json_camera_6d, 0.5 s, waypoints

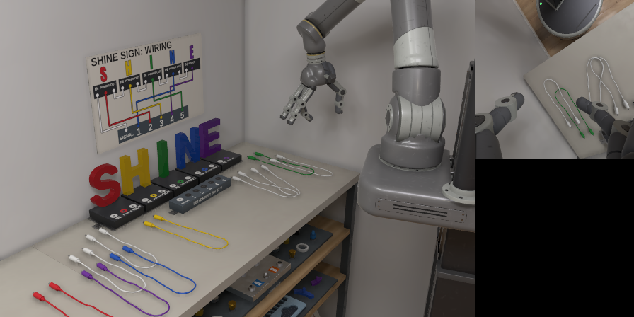R 280 -153 1721, 16 90 41, -94 27 -21, 84, tips 0 -62 175, 30 124 157, 0 45 175, -30 124 157. Base. Camera 804, -1 -92 -40
{"arm": {"position": [0.280, -0.153, 1.721], "rotation": [0.297, 0.353, -0.887, -0.941, 0.267, -0.209], "gripper": 0.084, "thumb": [0.000, -0.062, 0.175], "index": [0.030, 0.124, 0.157], "middle": [0.000, 0.045, 0.175], "ring": [-0.030, 0.124, 0.157]}, "base": [0.000, 0.000, 0.000]}

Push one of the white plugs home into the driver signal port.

{"arm": {"position": [0.264, -0.146, 1.729], "rotation": [-0.130, 0.437, -0.890, -0.972, 0.121, 0.201], "gripper": 0.045, "thumb": [0.000, -0.042, 0.166], "index": [0.030, 0.123, 0.158], "middle": [0.000, 0.025, 0.160], "ring": [-0.030, 0.123, 0.158]}, "base": [0.000, 0.000, -0.001]}
